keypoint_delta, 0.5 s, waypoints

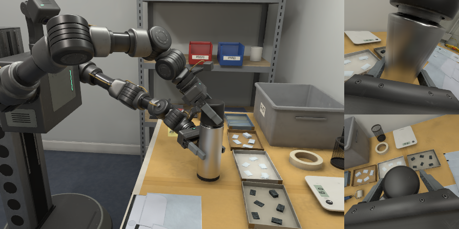R 144 298 806, 70 71 -9, -12 -1 -99, 93. L 137 428 798, 56 21 -80, -82 0 -57, 74. Camera 1275, 1 35 94, 100 -2 0

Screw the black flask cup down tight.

R526500435338499613541500695 L501500499514500510486500491
